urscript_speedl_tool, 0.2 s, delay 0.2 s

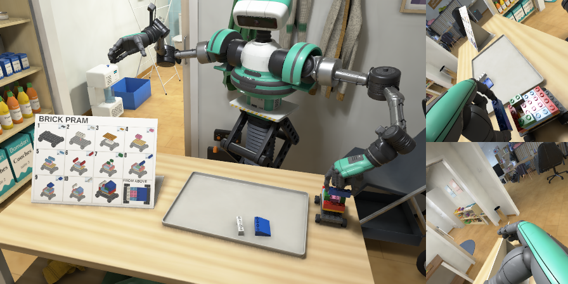R -299 296 1169, 6 34 -94, -100 3 -5, 96, tips 15 -12 123, 21 106 124, 4 106 125, -13 107 122, -28 104 102. L 394 593 791, -1 100 0, 97 1 -23, 38, tips 15 -11 124, 14 -84 125, 6 -45 63, -10 -43 56, -22 -42 51. Camera 732, 1 48 88, 100 -2 0

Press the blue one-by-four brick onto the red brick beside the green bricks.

speedl(in_tool([0.000, 0.000, 0.000, 0.00, 0.00, 0.00]), a=5) # right
rq_move(0) # right
set_thumb([0.000, 0.000, 0.000]) # right
set_index([0.000, 0.000, 0.000]) # right
set_middle([0.000, 0.000, 0.000]) # right
set_ring([0.000, 0.000, 0.000]) # right
set_little([0.000, 0.000, 0.000]) # right
speedl(in_tool([-0.001, 0.000, 0.004, 0.00, 0.00, 0.00]), a=5) # left
rq_move(194) # left
set_thumb([0.000, 0.000, 0.000]) # left
set_index([0.000, 0.000, 0.000]) # left
set_middle([0.000, 0.000, 0.000]) # left
set_ring([0.000, 0.000, 0.000]) # left
set_little([0.000, 0.000, 0.000]) # left
